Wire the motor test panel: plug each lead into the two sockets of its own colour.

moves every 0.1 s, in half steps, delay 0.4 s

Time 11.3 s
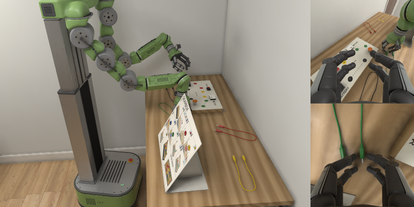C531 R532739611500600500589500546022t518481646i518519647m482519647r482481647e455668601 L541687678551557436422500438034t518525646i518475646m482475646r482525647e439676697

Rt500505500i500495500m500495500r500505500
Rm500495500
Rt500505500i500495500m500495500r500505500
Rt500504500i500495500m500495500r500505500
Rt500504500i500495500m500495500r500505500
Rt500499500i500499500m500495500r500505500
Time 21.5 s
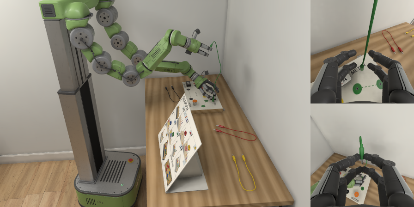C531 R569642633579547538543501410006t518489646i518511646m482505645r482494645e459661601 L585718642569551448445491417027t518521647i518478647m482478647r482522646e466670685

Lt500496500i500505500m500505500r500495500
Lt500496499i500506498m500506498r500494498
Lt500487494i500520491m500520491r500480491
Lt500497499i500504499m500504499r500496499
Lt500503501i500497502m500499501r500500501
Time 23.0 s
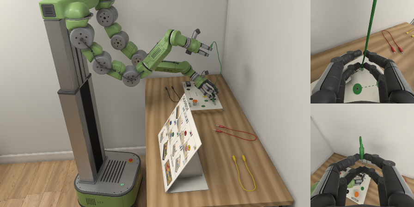C531 R569642633579547538543501410006t518489646i518511646m482505645r482494645e459661601 L585718642569551448445491417003t518510646i518491647m482490647r482510648e466670685

L496498500r500501500
L490498504
L484498508
L482500510
L484498508
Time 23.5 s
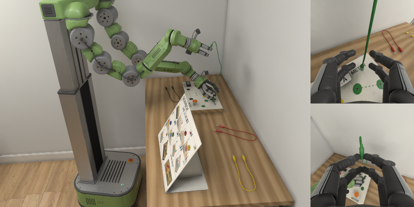C531 R569642633579547538543501410006t518489646i518511646m482505645r482494645e459661601 L585718642569551448445491417033t518524646i518476647m482475646r482525647e466670685

L488500504
hold
hold
L506498494502500502500
L514496488504500504500
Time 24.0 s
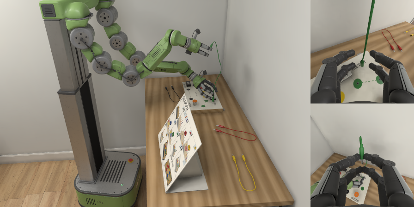C531 R569642633579547538543501410006t518489646i518511646m482505645r482494645e459661601 L582718644569551449445491417034t518525646i518475647m482475646r482525647e463672686

L518494486506500504500
L514496488506500504500
L508494492
L500496496502500502500
hold
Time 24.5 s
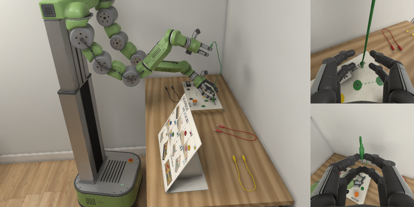C531 R569642633579547538543501410006t518489646i518511646m482505645r482494645e459661601 L584718643568553449445491417034t518525646i518475647m482475646r482525647e465671685

Lt500498500i500503500m500502500r500497500
Lt500496500i500505500m500504500r500495500
Li500505500
Lt500496500i500505500m500504500r500495500
Lt500496500i500505500m500504500r500495500
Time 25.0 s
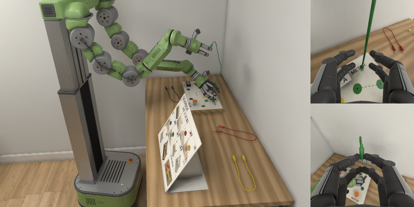C531 R569642633579547538543501410006t518489646i518511646m482505645r482494645e459661601 L585718642567556451445492417034t518525646i518475647m482475646r482525647e468669684

Lt500496500i500505500m500504500r500495500
Lt500496500i500505500m500504500r500495500
Lt500496500i500505500m500504500r500495500
Lt500496500i500505500m500504500r500495500
Lt500496500i500505500m500504500r500495500
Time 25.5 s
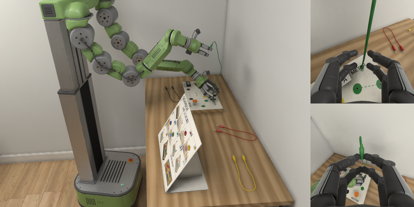C531 R569642633579547538543501410006t518489646i518511646m482505645r482494645e459661601 L585718642567556451445492417022t518519646i518481647m482480646r482519647e468668684

Lt500496500m500504500
Lm500504501
Lt500501500i500502499m500501500
Lt500494498i500510496m500509497r500489496
Lt500499500i500499500m500502500r500499500
